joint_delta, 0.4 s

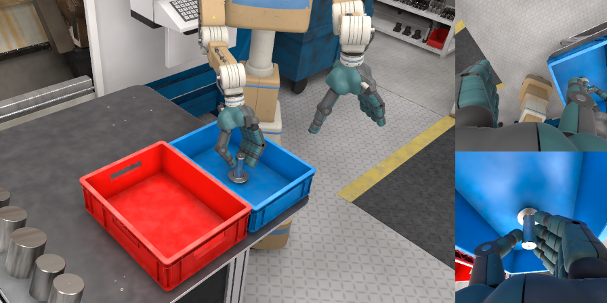R joints 39 -3 65 7 -82 -106, 671 -70 87, 29 18 -94, -50 87 2, 22, tips 0 -31 180, 43 16 184, 14 16 184, -14 17 184, -43 16 184. L joints 68 12 44 8 -111 120, 705 215 288, 1 13 -99, 36 -93 -11, 156, tips 0 97 180, 43 -93 183, 14 -93 183, -14 -93 183, -43 -93 183. Torso joints 662. Camera 1826 -126 990, -80 1 -61, -4 100 7

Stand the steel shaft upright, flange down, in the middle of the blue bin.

R498501489501516498485t500521492i500490496m500490496r500490496l500490496 L503500491500504499500
